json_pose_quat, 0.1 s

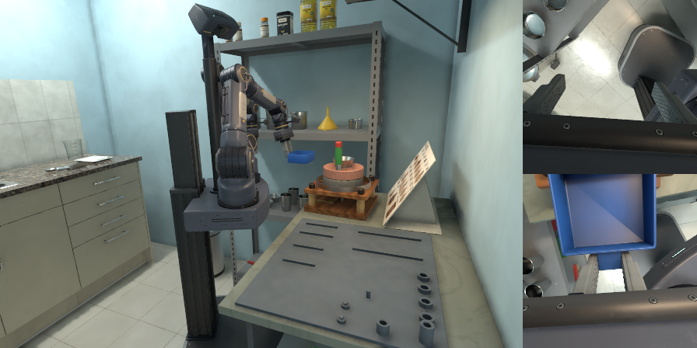R 279 184 223, 22 -13 -97, -49 -87 1, 27. L 97 414 210, 0 0 -100, 30 -95 0, 110. Base. Camera 180 -1244 503, -2 97 -25, 100 1 -5
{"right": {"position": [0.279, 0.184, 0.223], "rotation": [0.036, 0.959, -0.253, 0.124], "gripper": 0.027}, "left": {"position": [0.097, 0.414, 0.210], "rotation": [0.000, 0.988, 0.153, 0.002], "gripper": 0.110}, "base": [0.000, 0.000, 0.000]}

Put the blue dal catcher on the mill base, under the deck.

{"right": {"position": [0.279, 0.183, 0.187], "rotation": [0.035, 0.959, -0.253, 0.125], "gripper": 0.000}}
